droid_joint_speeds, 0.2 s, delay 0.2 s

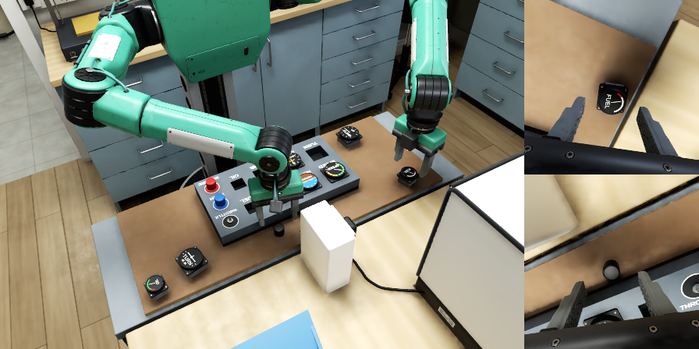R joints 98 22 -110 79 -79 76 -111, 678 -102 73, 0 0 -100, -26 -97 0, 66. L joints 106 34 -121 78 -72 71 -41, 697 262 80, 0 0 -100, 98 20 0, 66. Torso joints 623. Base. Camera 1215 -342 810, -65 26 -71, 44 90 -7

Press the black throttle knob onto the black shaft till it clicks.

[-0.09, -0.02, -0.03, -0.04, -0.05, -0.07, 0.03, 0.64, -0.07, -0.02, -0.02, -0.03, -0.02, -0.06, 0.08, 0.47, -0.001, 0.000, 0.000, 0.00]
